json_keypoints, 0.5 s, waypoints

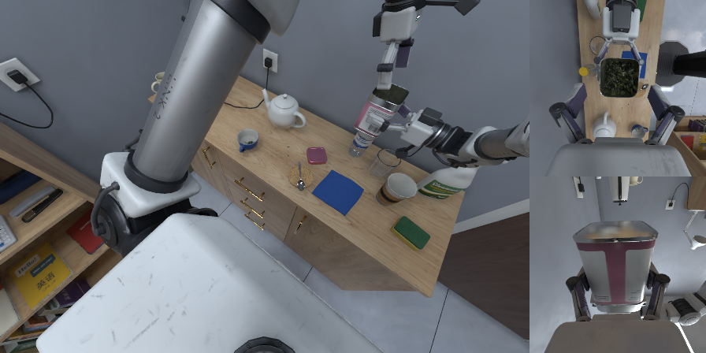R 625 69 307, 1 100 -1, -100 1 0, 73. L 628 78 393, 0 -38 -93, -100 1 0, 96. Camera 109 42 673, 39 31 -87, 63 -78 0
{"right": {"points": [623.4, -51.4, 308.2, 671.5, 68.0, 307.3, 578.5, 69.3, 306.9]}, "left": {"points": [628.2, 122.8, 504.0, 569.8, 78.2, 392.8, 685.6, 76.8, 393.0]}}

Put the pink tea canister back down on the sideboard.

{"right": {"points": [623.5, -51.6, 308.3, 665.1, 67.8, 307.5, 585.1, 68.9, 307.2]}, "left": {"points": [626.1, 104.5, 463.0, 567.8, 60.1, 351.8, 683.6, 58.6, 351.9]}}
